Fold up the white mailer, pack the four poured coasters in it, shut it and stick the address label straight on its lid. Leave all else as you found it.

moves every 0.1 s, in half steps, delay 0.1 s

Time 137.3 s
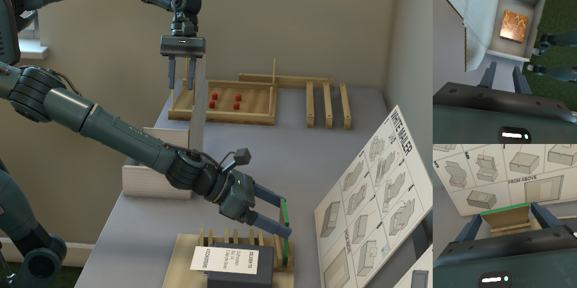C524 R530674553588547501501500400104e414615560 L474653682496591458400500510037e422599757

R500500500499500499497
hold
R500500500500500500497
hold
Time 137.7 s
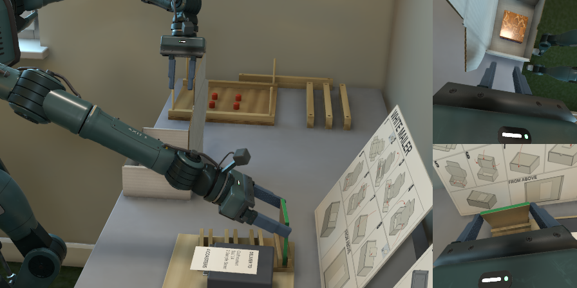C524 R530674553588547501501500400098e414616559 L474653682496591458400500510037e422599757

R500500500500500500497
hold
R500500500500500500497
hold
R500500500500500500497
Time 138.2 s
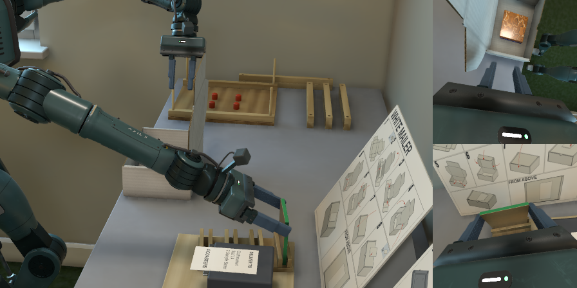C524 R530674553588547501501500400094e414616559 L474653682496591458400500510037e422599757

R500500500500500500497
R500498500500500500497
R500488500500500500497
R500474500500500500497
R500460500500500500497
R497456506501502501497
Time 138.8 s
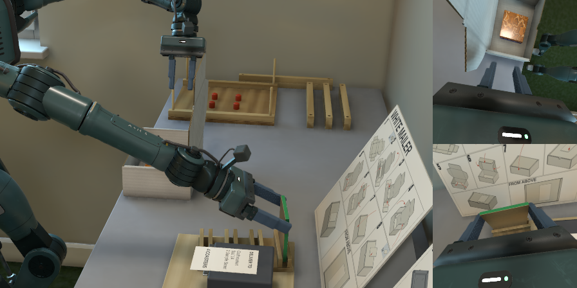C524 R530670553588547501501500400094e414611558 L474653682496591458400500510037e422599757

R481456520510508508497
R457464533516516515497
R437474535522520521497e478410479
R426486535523522522497
